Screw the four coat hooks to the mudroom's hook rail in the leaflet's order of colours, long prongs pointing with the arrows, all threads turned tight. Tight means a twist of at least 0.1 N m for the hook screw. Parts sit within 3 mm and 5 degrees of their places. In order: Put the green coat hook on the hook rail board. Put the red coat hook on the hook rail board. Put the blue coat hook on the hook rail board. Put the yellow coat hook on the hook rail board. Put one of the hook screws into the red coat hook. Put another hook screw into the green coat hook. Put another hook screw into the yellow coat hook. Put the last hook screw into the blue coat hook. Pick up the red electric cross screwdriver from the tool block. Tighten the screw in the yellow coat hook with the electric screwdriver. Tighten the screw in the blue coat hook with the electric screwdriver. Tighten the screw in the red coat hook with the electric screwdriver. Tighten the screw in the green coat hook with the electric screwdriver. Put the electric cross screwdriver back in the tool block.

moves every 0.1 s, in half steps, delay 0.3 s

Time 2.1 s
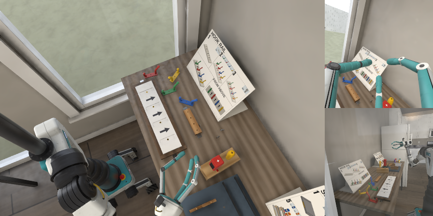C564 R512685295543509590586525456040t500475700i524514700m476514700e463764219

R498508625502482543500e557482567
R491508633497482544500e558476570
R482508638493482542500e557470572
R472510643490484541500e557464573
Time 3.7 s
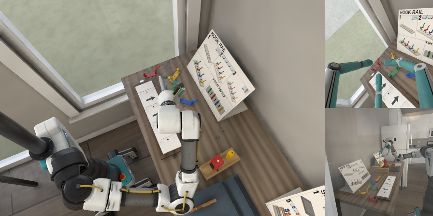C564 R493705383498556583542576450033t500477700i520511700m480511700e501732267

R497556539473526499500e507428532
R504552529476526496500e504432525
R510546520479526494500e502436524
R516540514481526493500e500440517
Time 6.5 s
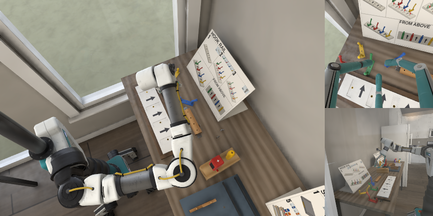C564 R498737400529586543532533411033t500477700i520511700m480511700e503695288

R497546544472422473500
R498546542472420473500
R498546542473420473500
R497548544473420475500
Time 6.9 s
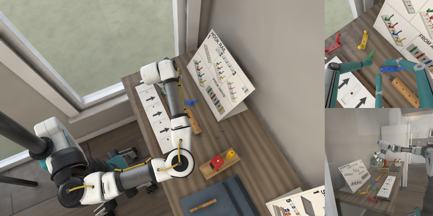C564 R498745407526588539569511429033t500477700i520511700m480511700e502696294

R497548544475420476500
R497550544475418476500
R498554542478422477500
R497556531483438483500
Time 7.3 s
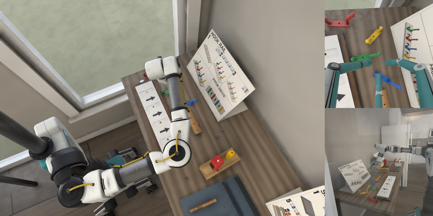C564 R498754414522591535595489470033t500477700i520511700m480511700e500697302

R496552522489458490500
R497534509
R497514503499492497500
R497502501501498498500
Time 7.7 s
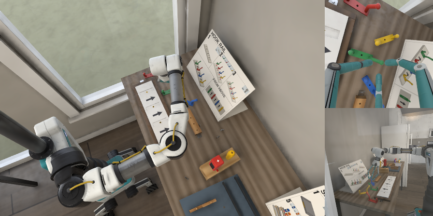C564 R498765422518593531594475521033t500477700i520511700m480511700e496702311

hold
R497498501
R497500501
R499514502
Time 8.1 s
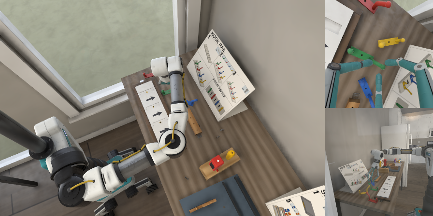C564 R498768422518593531592473527033t500477700i520511700m480511700e496703311

R499530502500498500500
R499548502
R500556500
R500560500
R498560499
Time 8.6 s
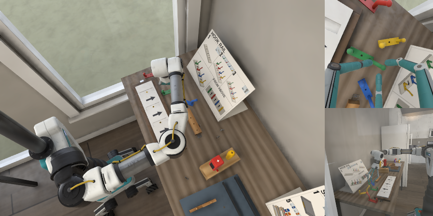C564 R498771423518593531592473528033t500477700i520511700m480511700e496704312

R498550499
R498540499
R498522499
R496510501
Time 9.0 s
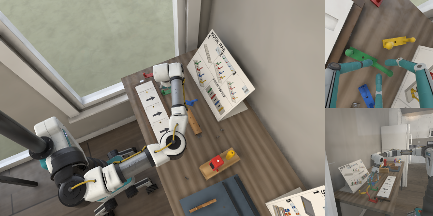C564 R498781423517593531592474528033t500477700i520511700m480511700e496709311

hold
hold
hold
Rt500503500i497499500m503499500
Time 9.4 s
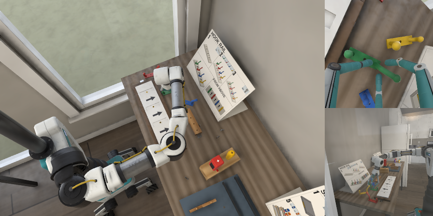C564 R498787423517593531592473528033t500477700i520511700m480511700e495712311

Rt500508500i493496500m507496500
Rt500512500i489494500m511494500
Rt500503499i496498499m504498499
Rt500508497i490494496m510494496
Rt500500501i500499500m500499500
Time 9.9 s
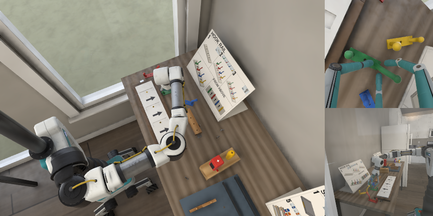C564 R498787423517593531592473528026t500480700i517510700m483510700e495712311

Rt500505500i494496499m506496499
Rt500509497i488493496m512493496
R500496500t500513495i483491493m517491493
R499480502
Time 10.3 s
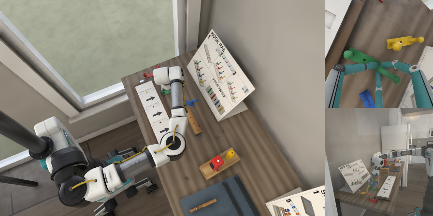C564 R498787423517593531592473528011t500488699i510506698m490506698e495712311

R497460501
R497444501
R496440499m516490493
R498440499
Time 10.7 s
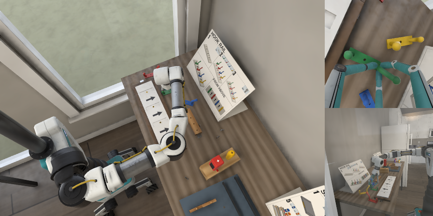C564 R498786423517593531592474528008t500489698i508505699m491505699e495712311

R497444501
R497460501
hold
hold
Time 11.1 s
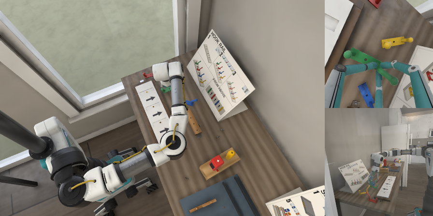C564 R498777423517593531592473528007t500489698i508505698m491505699e496707311

hold
hold
hold
R468492499499498502500
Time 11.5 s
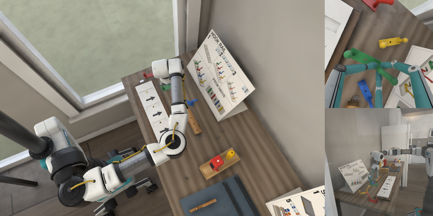C564 R498772423517593531592473528007t500489698i508505698m491505699e496705311

R437486497501496504500i485493494
R402478495502494507500
R384476492503494510500
R377482494502494511500
R383494494502494511500
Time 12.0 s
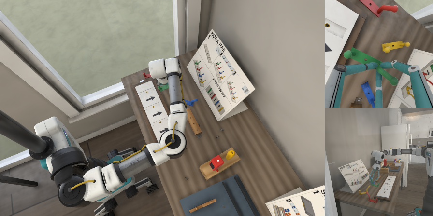C564 R492771422515594532592475529007t500489698i508505698m491505699e496704312

R406516496501494509500
R431536497500496506500
R460544498501498504500
R479538499
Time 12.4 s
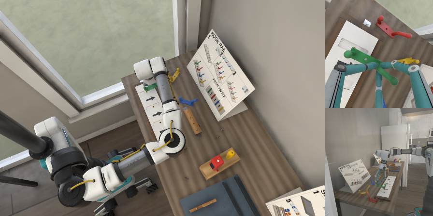C564 R471769421509594534593480532007t500489698i508505698m491505699e495704313

R494524500
R498510499
hold
hold
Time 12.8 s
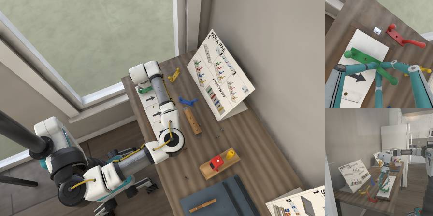C564 R464776421506594534592482533007t500489698i508505698m491505699e494708314

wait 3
Ri485494494
R500498500
hold
hold
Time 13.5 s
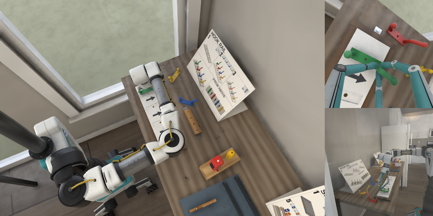C564 R464777421506594534592482533007t500489698i508505698m491505699e494709314

hold
R495504502501498498500
R495510502501498496500
R495514502
R497510501
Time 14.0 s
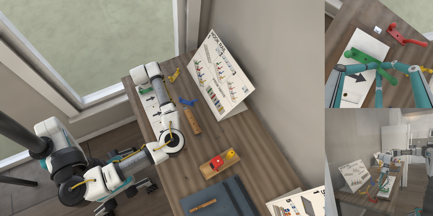C564 R464777421506594534593482533007t500489698i508505698m491505699e495709314

R497506501
R497504501
R496502499
R494500498
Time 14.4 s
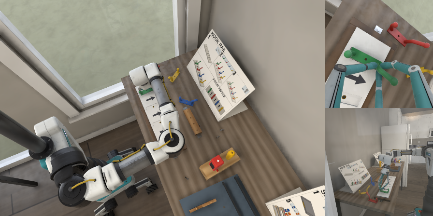C564 R464779421507593535592480534007t500489698i508505698m491505699e494710314

R492500497497500503500
R494500498496498505500m517491492
R496502501497498508500
R500502500497500508500
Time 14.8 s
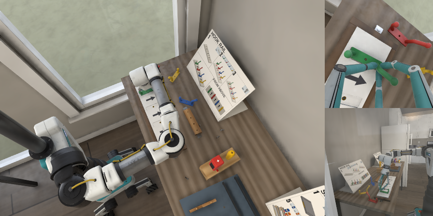C564 R464780421507593535592480534007t500489698i508505698m491505699e494710314

R501502498496500505500
R501500496493500502500
R500500500489500496500
R498500506484500492500
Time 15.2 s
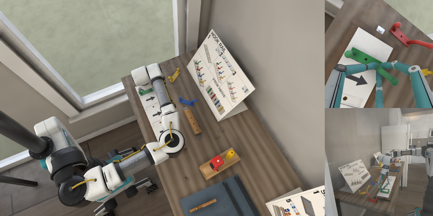C564 R464781421503594533592485535007t500490698i508506698m491506699e494711314

R496500511482500491500
R497500514482500491500
R499500510
hold
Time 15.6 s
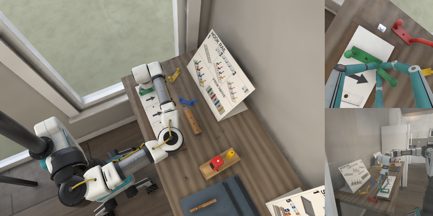C564 R464781420504596528592486536007t500490698i508506698m492506699e493710317

hold
hold
Rt500506498i492497497m509495496
Rt500501500i499500500m500500501
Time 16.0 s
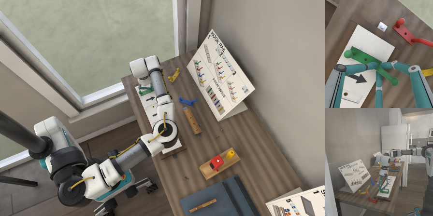C564 R464782422507598520592486537007t500490698i508505698m491505698e489708323

Rt500499500i501501500m499501500
Rt500499500i501501500m499501500
Rt500498500i502501500m498501500
Rt500498500i502501500m498501500
Rt500491500i508504500m492504500
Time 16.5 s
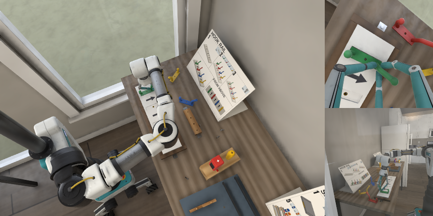C564 R464782422507598520592485537011t500487699i509506699m490506699e489708323

Rt500489500i509505500m492505500
Rt500493500
Ri504502501m497502501
R492484499t500501500
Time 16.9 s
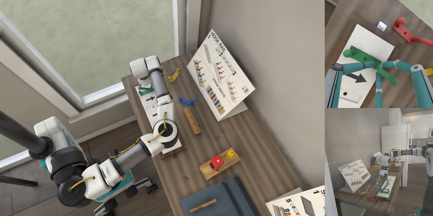C564 R465782422508598520592485537028t500478699i516510699m483510699e489708323

R484460496
R479428499501500498500
R476402508501502498500
R482398534503504497500
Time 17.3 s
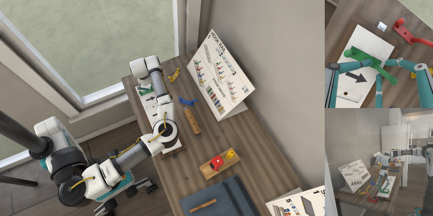C564 R464780422507598520592486537034t500476699i520512700m480512700e489708323

R495414566506508494500
R512442596510510491500
R525470615512512490500
R530498619512512490500
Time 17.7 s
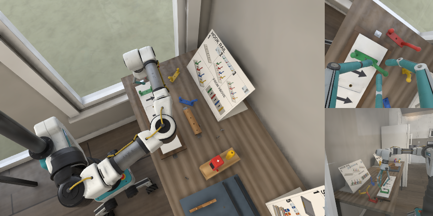C564 R461765425509597521592484535034t500477699i520512700m480512700e488700326

R533522616512512490500
R527540590512510491500
R516550557
R508544526
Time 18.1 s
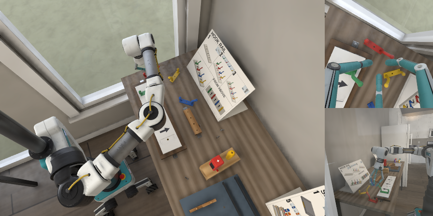C564 R466760445516595526593477528034t500477699i520512700m480512700e477695338

R504526508
hold
hold
hold
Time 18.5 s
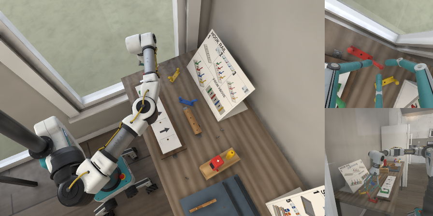C564 R469768455519594529594473523034t500477699i520512700m480512700e469700345

hold
hold
hold
R499498497
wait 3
R497514497500504500500
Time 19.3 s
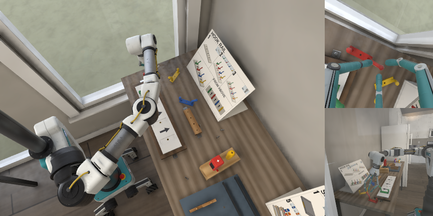C564 R469768455520594529593473523034t500477699i520512700m480512700e469700345

R495532496
R495548496500504500500
R496556499
R496560499501502498500
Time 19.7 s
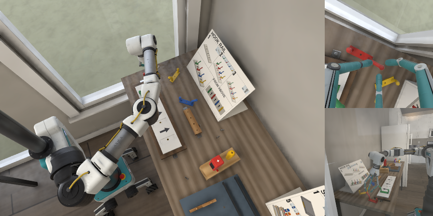C564 R469770455520594529594473522034t500477699i520512700m480512700e470701345

R496560499
R498550499
R499540497
R498522499
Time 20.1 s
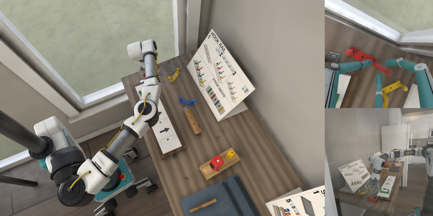C564 R469780455521593529594473521034t500477699i520512700m480512700e469706345

hold
hold
hold
Rt500502501i497498500m503498500
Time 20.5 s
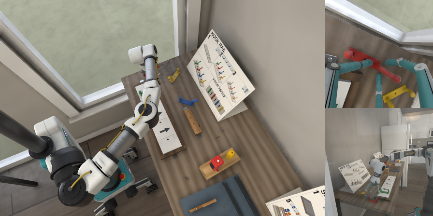C564 R469787454521593529594472521034t500477699i520512700m480512700e469710345

Rt500507501i493495500m508495500
Rt500512500i489493500m511493500
Rt500503499i497498499m503498499
Rt500508498i491495497m509495497
Rt500504500i497498500m502499500
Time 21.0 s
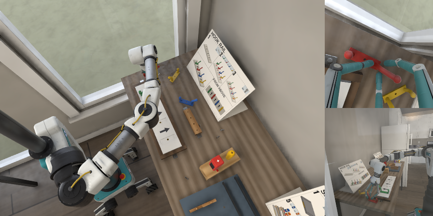C564 R469787454521593529594472521023t500482700i515509700m485509700e469710345

Rt500505499i494497499m506496499
Rt500508497i488493495m512493495
R498496499t500512495i483490492m517490492
R498480499
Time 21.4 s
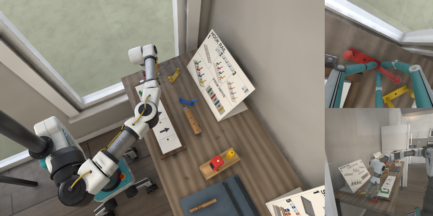C564 R469787454521593529594472521011t500488699i510506700m490506699e469710345

R498460499t500510496i484491493
R498446499
R498440499i485492494
R498440499
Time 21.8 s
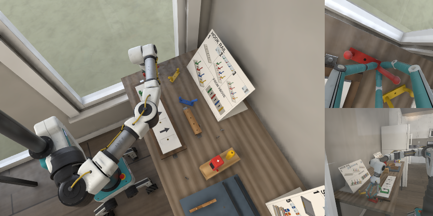C564 R469785454521593529594472521008t500489698i509505699m492505699e469709345

R499444497
R499460497
hold
hold
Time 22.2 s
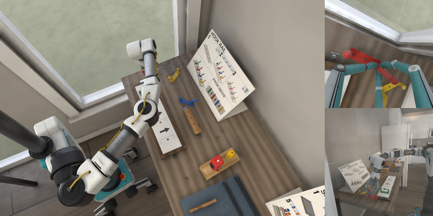C564 R469774454521593529594472521008t500489698i509504698m492505698e470703345

hold
R498472499t500511496i484493494
R498444493
R501420475501498503500
R504414448
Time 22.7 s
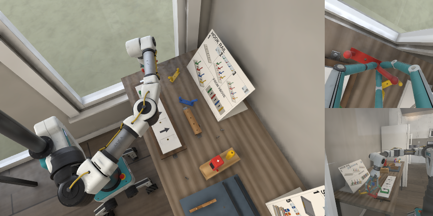C564 R469772454521593529594472521008t500489698i509504698m492505698e470702345

R508426418502496505500
R509444397502494507500e584488409
R511464381502492507500
R511476374502492507500
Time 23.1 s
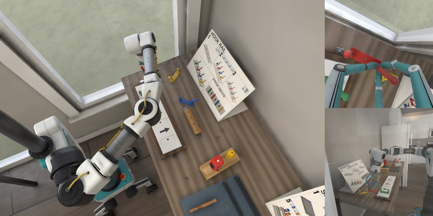C564 R470759449520593530594473521007t500489698i509505698m492505699e477694338

R512482372502492507500
R509484374501492509500
R510490376499492508500
R508500382499492508500
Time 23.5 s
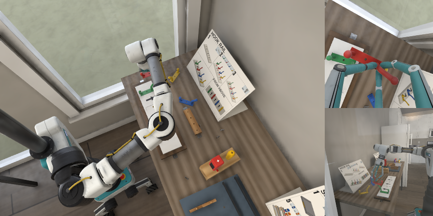C564 R472753431516593533594475525007t500489698i509505698m492505699e489694323

R507518396500494506500
R506538413501494504500
R503554439
R500564460499498504500
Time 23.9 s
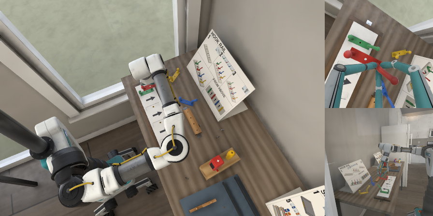C564 R474751409510593535593479529007t500489698i509505698m492505699e499695302

R499564480
R499564491
R497560497
R496558501
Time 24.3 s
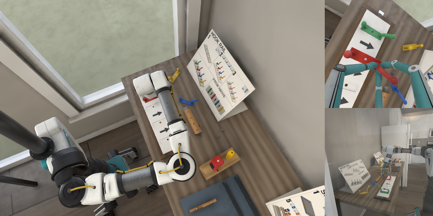C564 R475760397507593536593481531007t500489698i508504698m492505699e503701289

R496548501
R497538501
R497522501
hold
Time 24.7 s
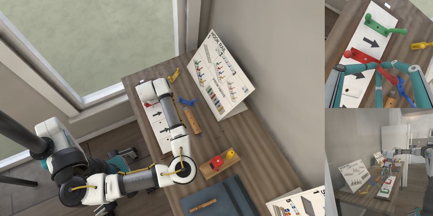C564 R475771395506593535593482531007t500489698i508505698m492505699e504707288

hold
Ri484494494m516490493
hold
hold
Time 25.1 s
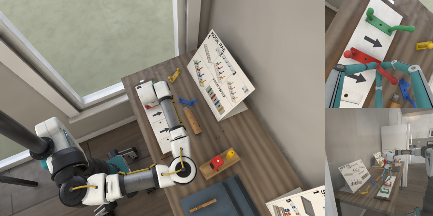C564 R475777395506593535593482531007t500489698i508504698m492505699e504710288

hold
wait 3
R497506503499496497500
R499514504499492497500
R497516503
